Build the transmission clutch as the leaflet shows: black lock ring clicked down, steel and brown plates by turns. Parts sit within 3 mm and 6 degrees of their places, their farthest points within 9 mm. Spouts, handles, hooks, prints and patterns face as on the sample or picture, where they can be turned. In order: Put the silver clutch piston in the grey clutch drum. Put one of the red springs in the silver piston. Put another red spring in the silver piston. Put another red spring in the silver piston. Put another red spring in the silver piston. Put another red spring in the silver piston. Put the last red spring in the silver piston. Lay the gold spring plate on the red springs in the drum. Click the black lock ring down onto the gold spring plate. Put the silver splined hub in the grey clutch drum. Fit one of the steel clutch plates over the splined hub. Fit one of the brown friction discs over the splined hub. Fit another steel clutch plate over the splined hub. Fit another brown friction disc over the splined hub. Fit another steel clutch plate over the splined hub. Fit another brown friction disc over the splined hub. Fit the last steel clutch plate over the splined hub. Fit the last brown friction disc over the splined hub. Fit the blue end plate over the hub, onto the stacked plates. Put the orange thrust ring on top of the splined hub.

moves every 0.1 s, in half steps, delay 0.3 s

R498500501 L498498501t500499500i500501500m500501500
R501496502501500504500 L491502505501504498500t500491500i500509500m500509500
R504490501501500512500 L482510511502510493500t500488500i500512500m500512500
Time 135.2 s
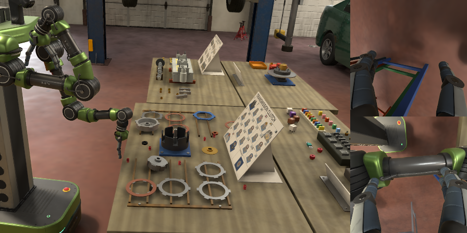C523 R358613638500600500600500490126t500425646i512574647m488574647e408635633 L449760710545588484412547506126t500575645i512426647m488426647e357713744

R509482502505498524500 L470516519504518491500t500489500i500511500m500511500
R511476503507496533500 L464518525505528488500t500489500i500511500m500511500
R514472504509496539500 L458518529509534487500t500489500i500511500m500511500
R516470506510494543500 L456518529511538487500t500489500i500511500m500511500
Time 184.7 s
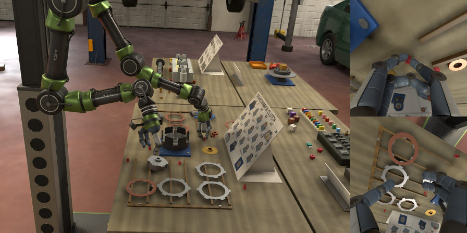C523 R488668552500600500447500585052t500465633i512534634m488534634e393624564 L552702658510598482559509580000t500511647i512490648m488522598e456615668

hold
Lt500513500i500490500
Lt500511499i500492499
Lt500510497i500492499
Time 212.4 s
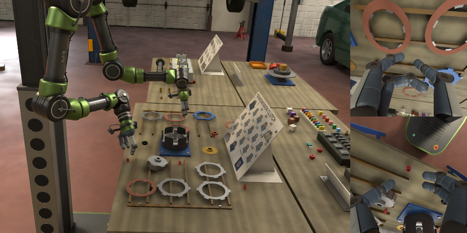C523 R461695596507600498448505585052t500465633i512534634m488534634e398623544 L527689700518598491499509600000t500520646i512483647m488522597e431624678

hold
Rt500502506i500493504m500493504
hold
Rt500500506i500493504m500485496
Rt500495505i500492503m500484494
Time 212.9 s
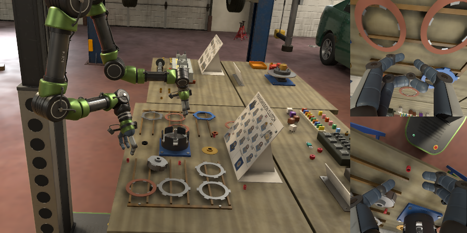C523 R461695596507600498448505585052t500465634i512533635m488533635e398623544 L527690702518598492498509600000t500520646i512483647m488522597e432624678

Rt500492505i500492503m500484494
Rt500491504i500492503m500485493
Rt500490504i500492503m500486492
Rt500491502i500492502m500487491
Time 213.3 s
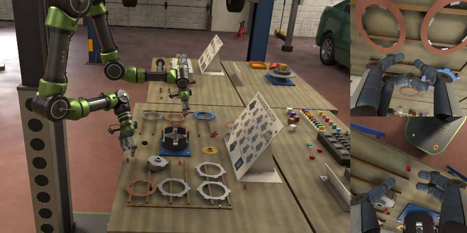C523 R461695596507600498448505585042t500463641i512526639m488519632e398623544 L527690702518598492498509600000t500519646i512483647m488522597e432624678

Ri500492502m500488490
Ri500496503m500489490
Ri500500503m500489489
Ri500502503m500490489
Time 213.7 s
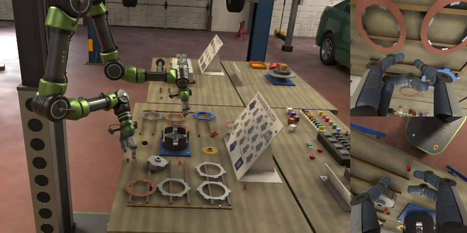C523 R461695596507600498448505585041t500451645i512517643m488503624e398623544 L527690702518598492498509600000t500519646i512483647m488522597e432624678

Rm500491489
Rm500492490
Rt500521500m500493491
Rt500521501m500493492
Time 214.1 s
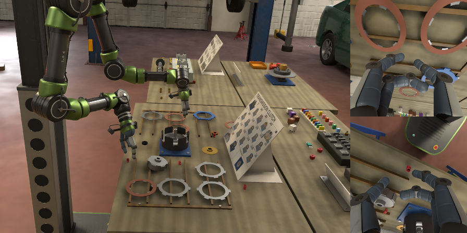C523 R461695596507600498448505585036t500450645i512516646m488490611e398623544 L527690702518598492498509600000t500520646i512483647m488522597e432624678

Rt500520501m500494494
Rt500518500
hold
Rm500499499
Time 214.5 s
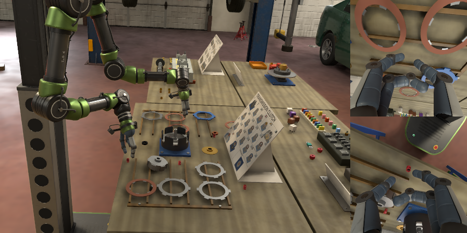C523 R461695596507600498448505585016t500466646i512516647m488482601e398623544 L527690702518598492498509600000t500520646i512483647m488522597e432624678

hold
hold
hold
hold
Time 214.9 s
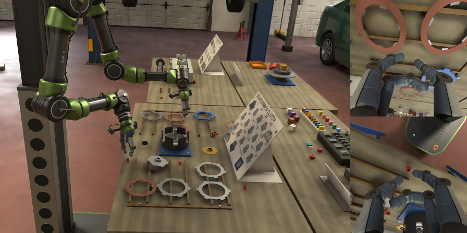C523 R461695596507600498448505585000t500481646i512516647m488479598e398623544 L527690702518598492498509600000t500520646i512483647m488522597e432624678

R496514499
R496528499
R496536499
R498534499
R498526501
R498520501
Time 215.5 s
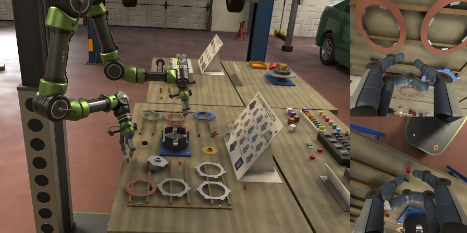C523 R461698596507600498448505585000t500481646i512516647m488479598e399623544 L527690702518598492498509600000t500519646i512483647m488522597e432624678

R498512501
hold
hold
hold
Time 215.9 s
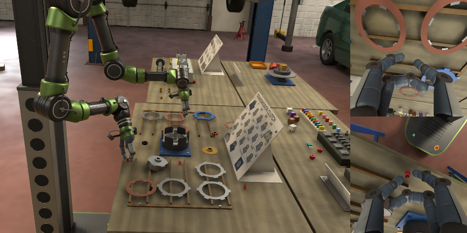C523 R461702596507600498448505585000t500481646i512516647m488479598e399623545 L527690702518598492498509600000t500520646i512483647m488522597e432624678

Rt500508500i500492500
hold
hold
hold
Rt500504499i500494499
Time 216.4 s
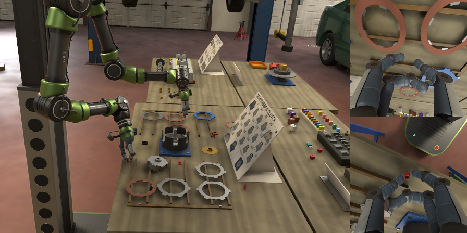C523 R461703596507600498448505585000t500484646i512514647m488479598e399623545 L527690702518598492498509600000t500519646i512483647m488522597e432624678

Rt500506498i500491497
Rt500507497i500488496
Rt500507497i500487495
Rt500508496i500485493
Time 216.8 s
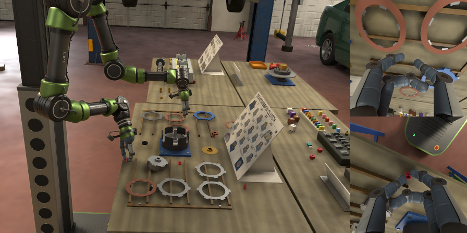C523 R461703596507600498448505585000t500488646i512510648m488479598e399623545 L527690702518598492498509600000t500520646i512483647m488522597e432624678

hold
hold
R498484501
R500468500
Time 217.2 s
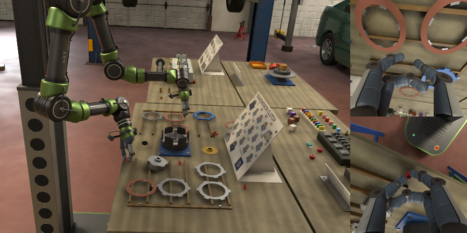C523 R461703596507600498448505585000t500489645i512510648m488479598e399623545 L527690702518598492498509600000t500519646i512483647m488522597e432624678

R512452507
R529448515500504500500
R556448528500506500500
R580450539500508500500
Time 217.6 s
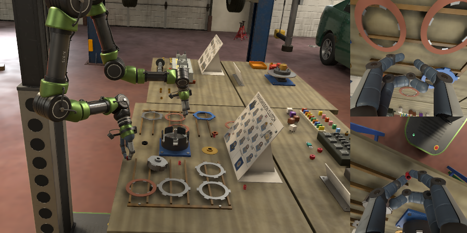C523 R461700596507600498448505585000t500489645i512509647m488479598e399623544 L527690702518598492498509600000t500519646i512483647m488522597e432624678

R597452547500508500500
R604454551500510500500
R605454555499510498500
R602452558499510498500
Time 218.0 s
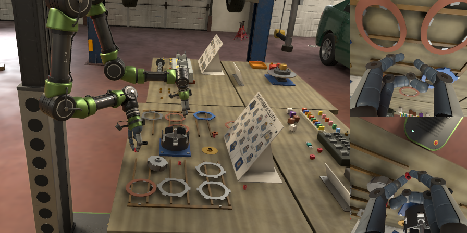C523 R471691601507600499450505587000t500489645i512509647m488479598e402625551 L527690702518598492498509600000t500519646i512483647m488522597e432624678

R595448564499510498500
R591442570500510500500
R578438577500510500500
R567442581500510500500
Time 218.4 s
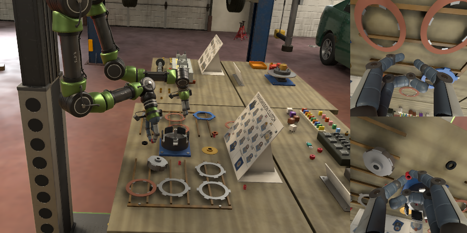C523 R490683611507600498456505589000t500489645i512509647m488479598e414627565 L528690702518598492498509600000t500520646i512483647m488522597e432624678

R552480572499510498500
R537526556499508498500
R520564532502506499500
R506576515502504499500
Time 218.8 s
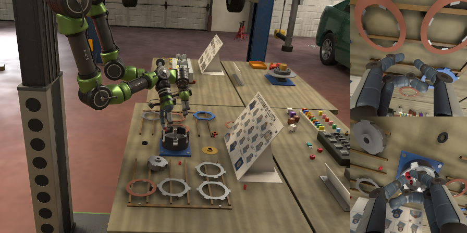C523 R503674624507600497461505592000t500489645i512509647m488479598e429624580 L527690702518598492498509600000t500519646i512483647m488522597e432624678

R501566502
R498548499
R498528499
R498514499
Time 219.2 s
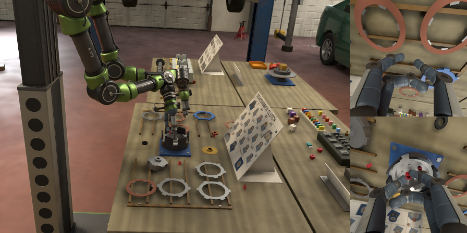C523 R507685630507600497465505593000t500489645i512509647m488479598e436621587 L527690702518598492498509600000t500520646i512483647m488522597e432624678

hold
hold
hold
hold
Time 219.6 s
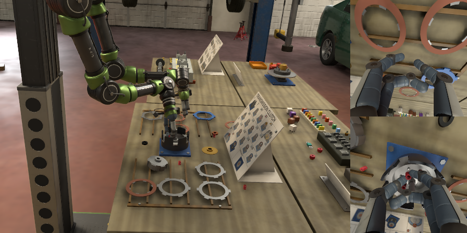C523 R507689630507600497465505593000t500489645i512509647m488479598e436621588 L527690702518598492498509600000t500519646i512483647m488522597e432624678

hold
hold
hold
R499498496
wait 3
R496508499
R493518498
R493524498
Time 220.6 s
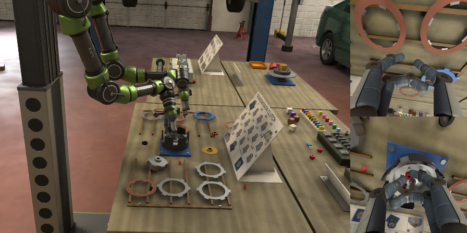C523 R507689630507600497465505593000t500489645i512509647m488479598e436621587 L527690702518598492498509600000t500520646i512483647m488522597e432624678

R495522497
R499520498
R501516498
hold
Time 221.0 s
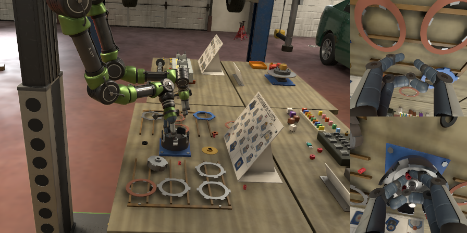C523 R506692629507600497465505593000t500489645i512509647m488479598e436621588 L527690702518598492498509600000t500519646i512483647m488522597e432624678

hold
hold
R499500496
hold
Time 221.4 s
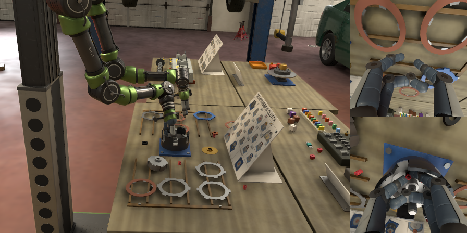C523 R507694630507600497465505593000t500489645i512510647m488479598e437621588 L527690702518598492498509600000t500520646i512483647m488522597e432624678

hold
Rt500489500i500508500
Rt500487499i500509500
Rt500489498i500509499
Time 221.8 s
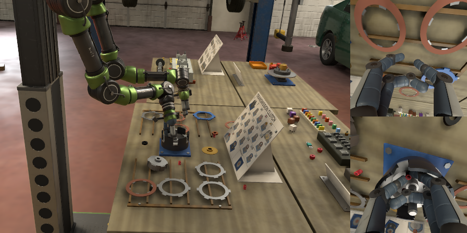C523 R507695629507600497465505593000t500489645i512510647m488479598e437621588 L527690702518598492498509600000t500519646i512483647m488522597e432624678

Rt500488499i500511500
Rt500491501i500510501
Rt500494503i500509503m500499499
R494502495t500499505i500503503
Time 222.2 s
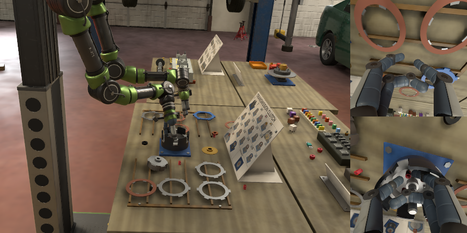C523 R507694630507600497465505593000t500480643i512515646m488479598e437621588 L527690702518598492498509600000t500519646i512483647m488522597e432624678

Ri500497502
Ri500493502
Rt500499501i500492501m500500498
Ri500499499m500501500
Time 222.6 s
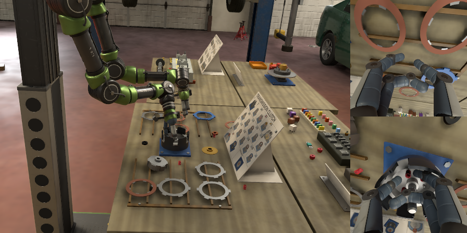C523 R507694630507600497465506593004t500477646i512518647m488478598e437621588 L527690702518598492498509600000t500520646i512483647m488522597e432624678

Rt500498501
Rt500498502
Ri500503500m500501502
R497486497t500499502i500504501m500500502
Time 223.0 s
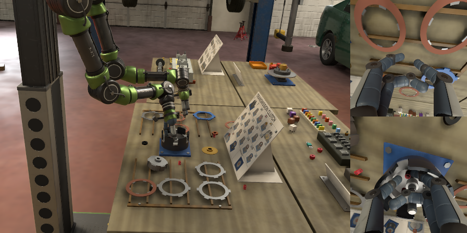C523 R507694630507600497465506593001t500477648i512512648m488478597e437621588 L527690702518598492498509600000t500520646i512483647m488522597e432624678

R497456497i500505502
R497420497
R497392497502502499500i500499499m500500498
R504396478504508499500i500499498m500500498
R517426443507514496500
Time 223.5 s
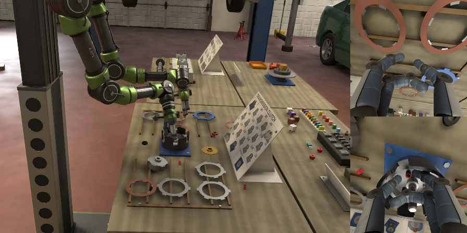C523 R507690629507600497465505593005t500476650i512516648m488479599e436621587 L528690702518598492498509600000t500519646i512483647m488522597e432624678

R530472410511522495500
R537512389512524492500
R540542385512526492500
R538558385512526490500
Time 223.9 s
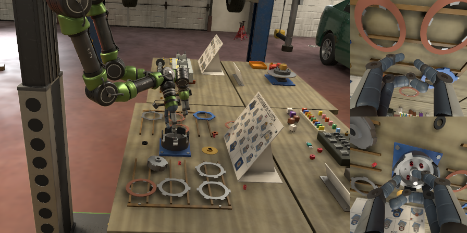C523 R508676626508600499468504595005t500475650i512515647m488479597e435622584 L527690702518598492498509600000t500520646i512483647m488522597e432624678

R533566397512524490500
R527570413512522492500
R520564438509518493500
R510552462507514494500
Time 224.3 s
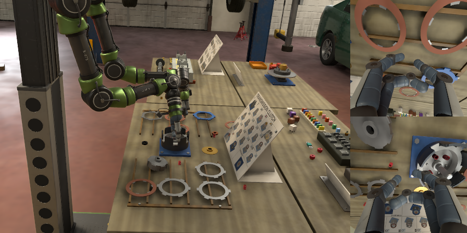C523 R515680607513599505483497598005t500475651i512516646m488479597e432624576 L527690702518598492498509600000t500519646i512483647m488522597e432624678

R505536482
R500520494501504498500
hold
R498502499500502500500
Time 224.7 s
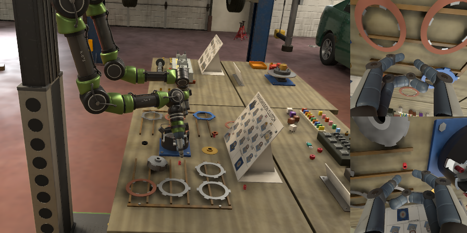C523 R519692595517598509494492599005t500475651i512516646m488479597e430625573 L527690702518598492498509600000t500519646i512483647m488522597e432624678

hold
hold
hold
hold
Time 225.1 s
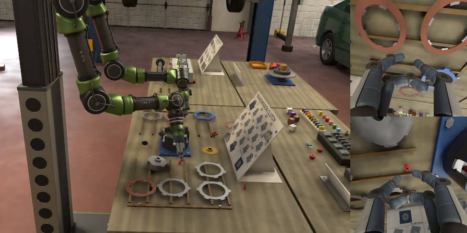C523 R520694595518598510496491600005t500475651i512516646m488479597e430625572 L527690702518598492498509600000t500520646i512483647m488522597e432624678

Rt500505495
hold
hold
Rt500502498
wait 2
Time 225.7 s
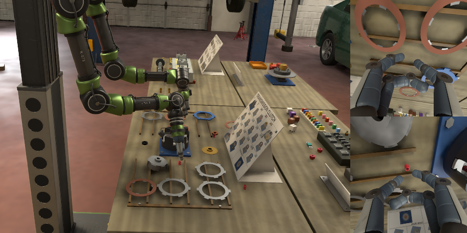C523 R520694595518598510496491600000t500480646i512516646m488479597e431625572 L527690702518598492498509600000t500519646i512483647m488522597e432624678

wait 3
R498512501
R499528502
R499536502
R499532502
R498526501
R498520501
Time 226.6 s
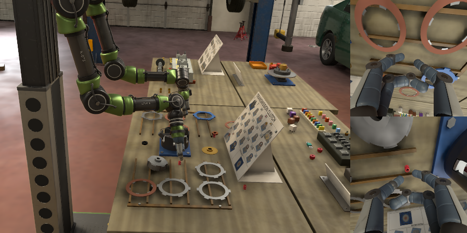C523 R519696595518598510496491600000t500481645i512516646m488479597e431625573 L527690702518598492498509600000t500519646i512483647m488522597e432624678

hold
hold
R499500498
hold
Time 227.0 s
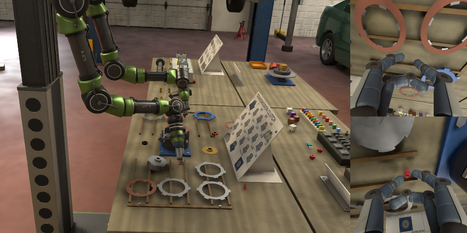C523 R519702595518598510496491600000t500481645i512516646m488479597e432625573 L527690702518598492498509600000t500519646i512483647m488522597e432624678

hold
Rt500508500i500492500
hold
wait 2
Rt500504500i500494499
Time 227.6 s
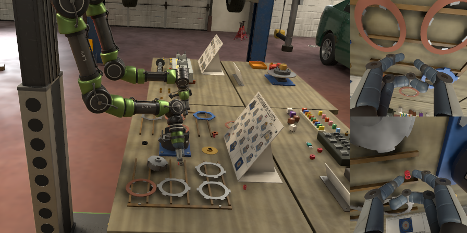C523 R520702595518598510496491600000t500482645i512515647m488479597e432625573 L527690702518598492498509600000t500519646i512483647m488522597e432624678

Rt500506499i500492498
Rt500507499i500490497
Rt500508498i500488496
Rt500509497i500487494
